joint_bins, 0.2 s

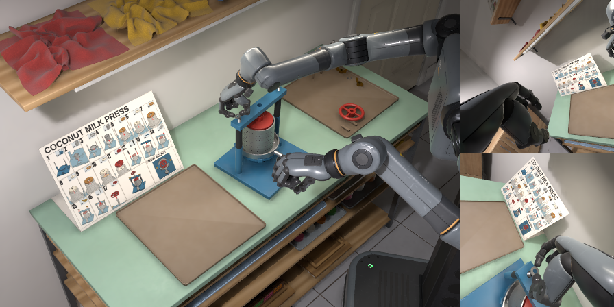R joints 67 18 -50 64 41 -88 55, 695 -26 1053, -26 -3 -97, 96 -12 -25, 5, tips 17 30 108, 25 58 109, 6 45 63, -13 42 57. L joints -24 71 39 137 61 -62 33, 489 398 1232, 34 0 -94, -94 0 -34, 24, tips 17 -18 124, 26 -74 125, 6 -44 75, -13 -40 66. Torso joints 754. Base. Camera 430 1316 2236, 15 -70 -70, -98 -21 0

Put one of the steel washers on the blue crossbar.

127 129 128 131 127 128 129 0 128 128 128 128 128 128 128 128 128 128 128 128 128 128 128 129 128 128 129 65 128 128 128 128 128 128 128 128 128 128 128 128 128 128 128 128
